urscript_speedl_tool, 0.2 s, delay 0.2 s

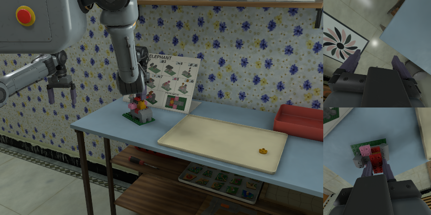R -106 498 1357, 0 100 0, 62 0 -78, 31. L -467 496 1295, 0 100 0, 100 0 -8, 94. Base. Camera 626, 0 38 92, 100 1 0

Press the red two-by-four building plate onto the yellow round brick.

speedl(in_tool([-0.001, -0.001, 0.019, 0.00, 0.00, 0.00]), a=5) # right
rq_move(255) # right
speedl(in_tool([0.000, 0.000, 0.000, 0.00, 0.00, 0.00]), a=5) # left
rq_move(0) # left
set_base([0.000, 0.000, 0.00])
